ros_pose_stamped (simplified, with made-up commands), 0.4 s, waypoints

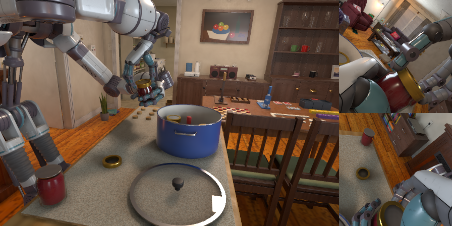R 594 -1 292, 14 25 -96, -79 -55 -26, 63, tips 21 16 153, 34 100 155, 9 99 154. L 580 -13 216, -69 -67 -28, -71 70 6, 50, tips 21 -22 153, 33 -91 154, 9 -93 154. Base. Camera 838 -847 442, -13 94 -32, 99 15 4
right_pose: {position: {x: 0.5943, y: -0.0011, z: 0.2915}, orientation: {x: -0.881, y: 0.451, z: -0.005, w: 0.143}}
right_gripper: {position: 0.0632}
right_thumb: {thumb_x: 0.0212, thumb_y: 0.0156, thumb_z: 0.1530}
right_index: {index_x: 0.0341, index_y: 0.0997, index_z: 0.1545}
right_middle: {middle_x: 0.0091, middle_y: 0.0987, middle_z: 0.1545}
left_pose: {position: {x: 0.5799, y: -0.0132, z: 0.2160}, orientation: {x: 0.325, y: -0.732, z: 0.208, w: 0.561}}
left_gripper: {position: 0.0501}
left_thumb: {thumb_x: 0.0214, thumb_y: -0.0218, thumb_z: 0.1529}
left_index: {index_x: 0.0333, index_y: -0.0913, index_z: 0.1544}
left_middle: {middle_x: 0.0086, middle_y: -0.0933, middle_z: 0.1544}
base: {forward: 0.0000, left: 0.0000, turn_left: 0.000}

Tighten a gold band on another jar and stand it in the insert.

right_pose: {position: {x: 0.5941, y: -0.0018, z: 0.2946}, orientation: {x: -0.916, y: 0.377, z: -0.022, w: 0.135}}
right_gripper: {position: 0.0488}
right_thumb: {thumb_x: 0.0242, thumb_y: 0.0482, thumb_z: 0.1469}
right_index: {index_x: 0.0319, index_y: 0.0830, index_z: 0.1524}
right_middle: {middle_x: 0.0090, middle_y: 0.0828, middle_z: 0.1501}
left_pose: {position: {x: 0.5796, y: -0.0134, z: 0.2168}, orientation: {x: 0.325, y: -0.733, z: 0.209, w: 0.560}}
left_gripper: {position: 0.0410}
left_thumb: {thumb_x: 0.0214, thumb_y: -0.0278, thumb_z: 0.1529}
left_index: {index_x: 0.0333, index_y: -0.0908, index_z: 0.1544}
left_middle: {middle_x: 0.0095, middle_y: -0.0852, middle_z: 0.1544}
base: {forward: -0.0001, left: -0.0002, turn_left: 0.000}
